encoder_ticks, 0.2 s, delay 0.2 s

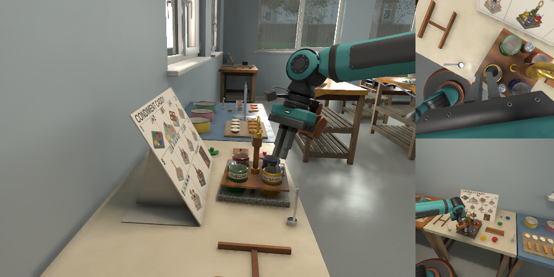R joints 30 -18 119 19 74 99, 466 -155 140, 23 23 -95, 72 -69 0, 12. Camera 503 576 408, 20 -93 -31, -98 -21 1
2392,1847,3407,2266,2894,3170,12

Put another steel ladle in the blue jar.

2237,1830,3395,2071,2949,3525,24
